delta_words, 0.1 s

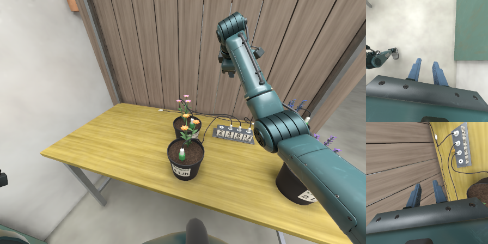R 216 123 561, 40 66 64, -26 75 -61, 30. L -628 459 151, -10 89 -44, -90 11 43, 30. Base. Camera 547, 0 57 82, 100 0 0

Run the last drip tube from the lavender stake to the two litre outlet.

R right 0 L right 0 B496514477
